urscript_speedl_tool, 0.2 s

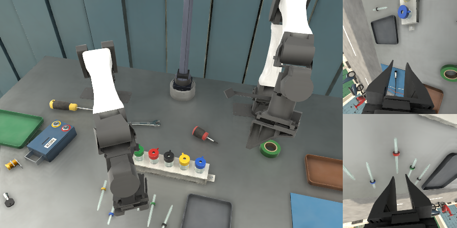R -90 672 354, 18 94 -29, 97 -14 17, 28. L 208 552 455, -21 85 -49, 48 52 70, 32. Camera 707, 0 70 71, 100 0 0

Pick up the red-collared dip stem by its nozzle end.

speedl(in_tool([0.039, 0.005, 0.026, 0.14, 0.16, 0.66]), a=5) # right
rq_move(160) # right
speedl(in_tool([0.000, 0.000, 0.000, 0.00, 0.00, 0.00]), a=5) # left
rq_move(145) # left
